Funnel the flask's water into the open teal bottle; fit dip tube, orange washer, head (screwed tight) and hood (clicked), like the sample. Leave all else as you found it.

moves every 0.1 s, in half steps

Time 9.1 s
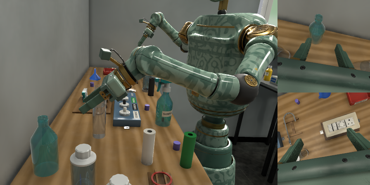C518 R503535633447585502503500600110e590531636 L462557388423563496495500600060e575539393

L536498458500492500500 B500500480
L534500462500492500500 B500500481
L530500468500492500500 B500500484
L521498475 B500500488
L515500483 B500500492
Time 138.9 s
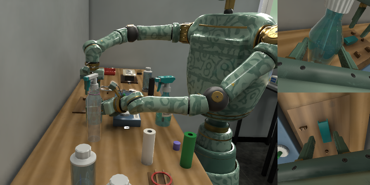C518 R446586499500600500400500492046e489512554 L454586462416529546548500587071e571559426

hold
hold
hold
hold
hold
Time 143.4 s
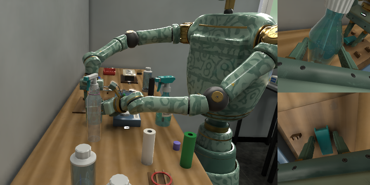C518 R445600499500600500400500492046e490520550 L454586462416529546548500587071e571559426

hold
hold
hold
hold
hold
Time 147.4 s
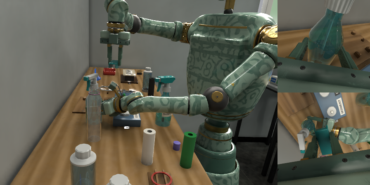C518 R476539460500600501598500481028e491500528 L454586462416529546548500587071e571559426

R473504448498550502500
R480504467498526502500
hold
R498498500
hold
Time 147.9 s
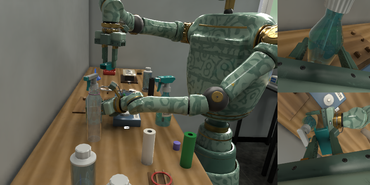C518 R472540453500600500591500458028e494500520 L454586462416529546548500587071e571559426

R500500500
hold
hold
hold
hold
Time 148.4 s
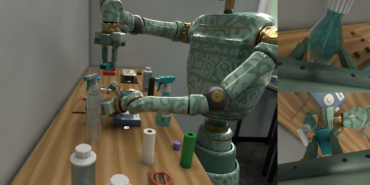C518 R472540453500600500591500459028e494500520 L454586462416529546548500587071e571559426

hold
hold
hold
hold
hold
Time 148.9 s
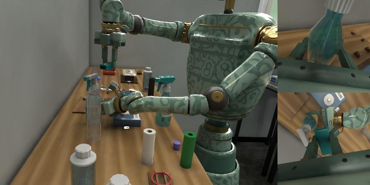C518 R472540453500600500591500459028e494500520 L454586462416529546548500587071e571559426

hold
hold
hold
hold
hold
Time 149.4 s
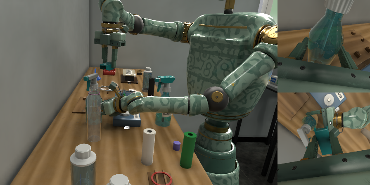C518 R472540453500600500591500459028e494500520 L454586462416529546548500587071e571559426

hold
hold
hold
hold
hold
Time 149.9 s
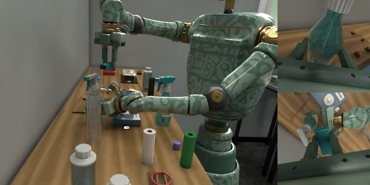C518 R472540453500600500591500459028e494500520 L454586462416529546548500587071e571559426

hold
hold
hold
hold
hold
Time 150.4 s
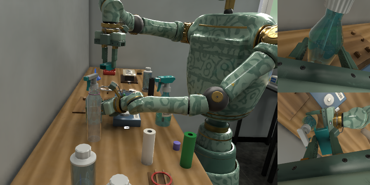C518 R472540453500600500591500459028e494500520 L454586462416529546548500587071e571559426

hold
hold
hold
hold
hold
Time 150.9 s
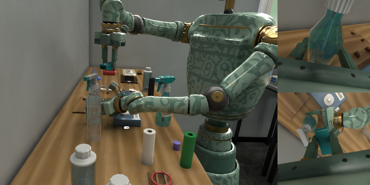C518 R472540453500600500591500459028e494500520 L454586462416529546548500587071e571559426

hold
hold
hold
hold
hold
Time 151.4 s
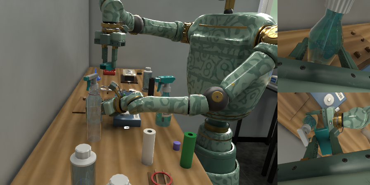C518 R472540453500600500591500459028e494500520 L454586462416529546548500587071e571559426

hold
hold
hold
hold
hold
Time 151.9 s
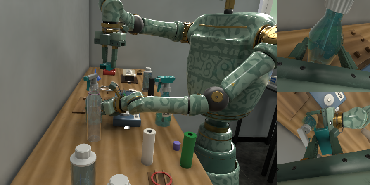C518 R472540453500600500591500459028e494500520 L454586462416529546548500587071e571559426

hold
hold
hold
hold
hold
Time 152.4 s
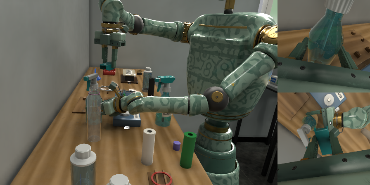C518 R472540453500600500591500459028e494500520 L454586462416529546548500587071e571559426

R486500507
R471500514
R461500518
R457502520500498500500
R457506520
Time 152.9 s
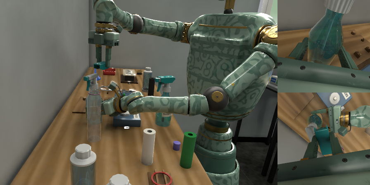C518 R464540456500600500591499459028e494500521 L454586462416529546548500587071e571559426

R457512520500498500500
R463522518
R471532514500498502500
R486530507
R496526504
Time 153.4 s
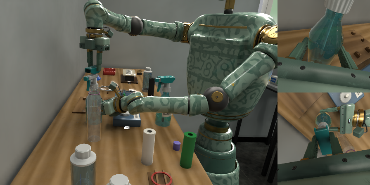C518 R456546460500600500592500461028e493502521 L454586462416529546548500588071e571559426

R502518500
R502516500
R500510500
hold
hold
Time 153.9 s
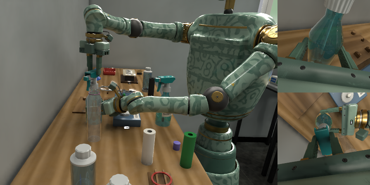C518 R456550460500600500592500461028e493505522 L454586462416529546548500587071e571559426

hold
hold
hold
hold
hold
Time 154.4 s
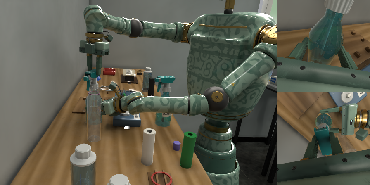C518 R456550460500600500592500461028e493505522 L454586462416529546548500587071e571559426

hold
hold
hold
hold
hold
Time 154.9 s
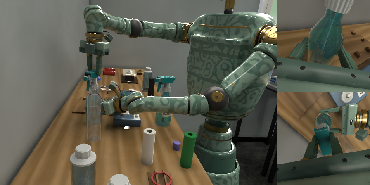C518 R456550460500600500592500461028e493505522 L454586462416529546548500587071e571559426

hold
hold
hold
hold
hold
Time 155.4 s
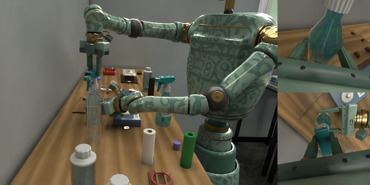C518 R456550460500600500592500461028e493505522 L454586462416529546548500587071e571559426

hold
hold
hold
hold
hold
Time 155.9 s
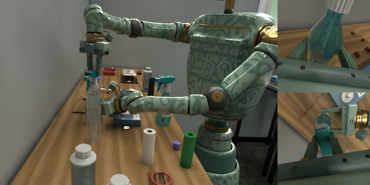C518 R456550460500600500592500461028e493505522 L454586462416529546548500587071e571559426

hold
hold
hold
hold
hold
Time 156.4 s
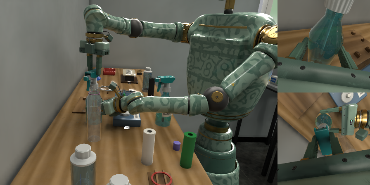C518 R456550460500600500592500461028e493505522 L454586462416529546548500587071e571559426

hold
hold
hold
hold
hold
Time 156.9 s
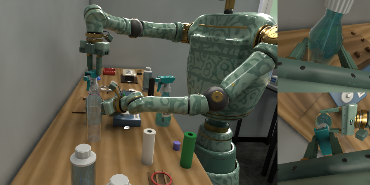C518 R456550460500600500592500461028e493505522 L454586462416529546548500587071e571559426

hold
hold
hold
hold
hold
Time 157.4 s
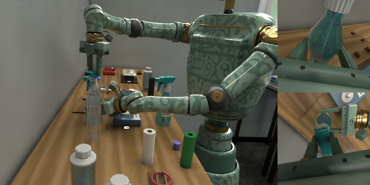C518 R456550460500600500592500461028e493505522 L454586462416529546548500587071e571559426

hold
hold
hold
hold
hold
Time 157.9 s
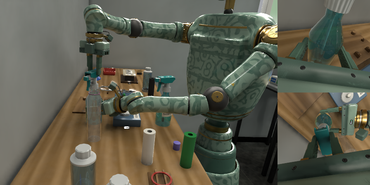C518 R456550460500600500592500461028e493505522 L454586462416529546548500587071e571559426

hold
hold
hold
R502500504
R504502506
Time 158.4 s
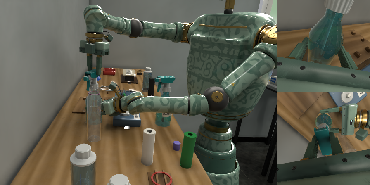C518 R456550460500600500592500461028e493505522 L454586462416529546548500587071e571559426

R504504506
R502506502
R500510500
R500510500
hold
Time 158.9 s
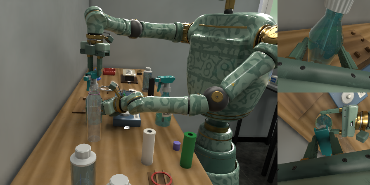C518 R456551461500600499592500461028e493506523 L454586462416529546549500587071e571558426

R500508502
hold
hold
R500508500
hold
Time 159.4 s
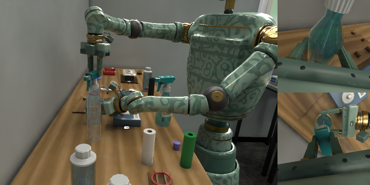C518 R456551461499600499592500461028e492506523 L454586462416529546548500587071e571558426

hold
hold
R500502500
R500496500
R502496500
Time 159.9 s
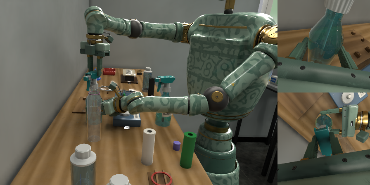C518 R456551461500600500592500461028e493505523 L454586462416529546548500587071e571559426

hold
R502502500
R502506500
R502510500
R500512500
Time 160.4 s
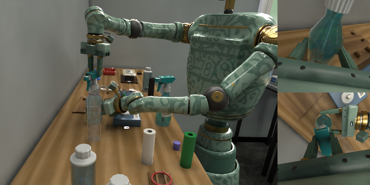C518 R457551461499600500592500461028e492506523 L454586462416528546549500587071e571559426

R500512500
hold
hold
R500512500
hold
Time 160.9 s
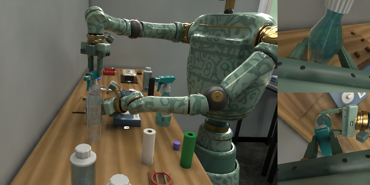C518 R456551461499600500592500460028e492506523 L454586462416529546548500588071e571559426

hold
hold
R500504500
R500498500
R498496500
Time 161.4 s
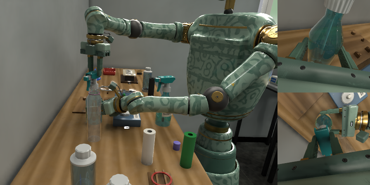C518 R456551461500600500592500461028e492506523 L454586462416529546548500587071e571559426

R498496502
R500500502
R500506502
R500510500
R500512500
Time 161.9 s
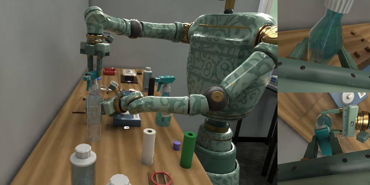C518 R456552461500600500592500461028e493506523 L454586462416529546548500587071e571558426

R500508500
hold
hold
hold
hold
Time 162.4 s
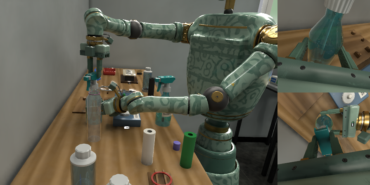C518 R456553461500600499592500461028e492506523 L454586462416529546549500587071e571559426

hold
hold
R500500496
R498500494
R496500492
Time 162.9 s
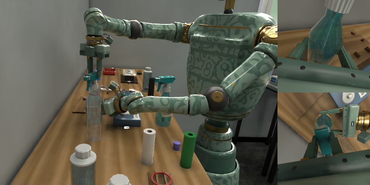C518 R456553460500600500592500461028e493506522 L454586462416528546548500587071e571559426

R496500492
R498502494
R500506498
R500512500500500500500
R500518500
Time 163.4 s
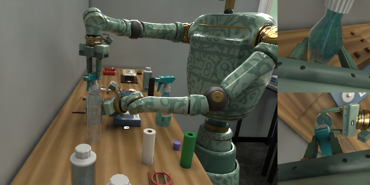C518 R456553460500600500592500461028e493506521 L454586462416528547548499588071e571559426

R498522498
R498526498
hold
L500500502498502500504
R496518500
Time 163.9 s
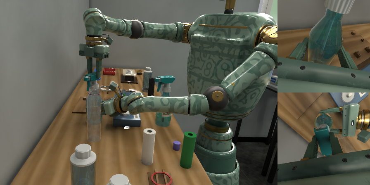C518 R456553460500600500592500461028e494506520 L454586462416529546548499588070e571558426

R496512500
hold
hold
hold
hold
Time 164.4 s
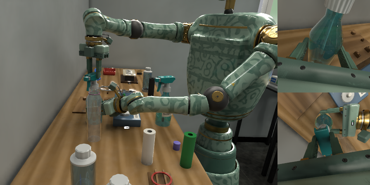C518 R456553460501600500592499461028e493506520 L454586462416529547548499587070e571558426

hold
hold
hold
hold
hold
